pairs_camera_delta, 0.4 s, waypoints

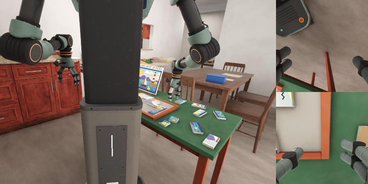R 254 45 1030, -5 95 32, 68 -20 70, 62, tips 0 -40 146, 12 39 147, -12 39 147. L -420 -62 866, -5 95 32, -94 -15 31, 103, tips 0 61 145, 12 -59 147, -12 -59 147. Base. Camera 422, 5 -95 -32

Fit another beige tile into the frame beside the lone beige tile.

R: position x=+74 y=+18 z=-42 rotation rx=-2.0 ry=+37.0 rz=+12.5 grip=+1 thumb thumb_x=+0 thumb_y=+0 thumb_z=+0 index index_x=+0 index_y=+0 index_z=+0 middle middle_x=+0 middle_y=+0 middle_z=+0 | L: position x=+0 y=+0 z=+0 grip=+1 thumb thumb_x=+0 thumb_y=+0 thumb_z=+0 index index_x=+0 index_y=+0 index_z=+0 middle middle_x=+0 middle_y=+0 middle_z=+0 | base forward=+0 left=+0 turn_left=+0.0
